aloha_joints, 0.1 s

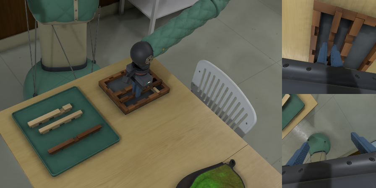R joints 123 70 -99 121 -69 103 -127, 590 -374 313, 0 0 -100, 0 -100 0, 110. L joints 107 52 -114 118 94 -76 -1, 679 235 38, 0 1 -100, -90 -43 0, 11. Torso joints 482. Camera 1646 -98 1120, -64 24 -73, 22 97 12
[1.869, 0.912, -1.998, 2.058, 1.633, -1.320, -0.026, 0.10, 2.145, 1.213, -1.720, 2.105, -1.201, 1.799, -2.222, 1.00, 0.482]

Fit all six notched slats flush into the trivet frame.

[1.858, 0.910, -2.001, 2.056, 1.623, -1.313, -0.024, 0.00, 2.145, 1.213, -1.720, 2.105, -1.202, 1.799, -2.222, 1.00, 0.482]
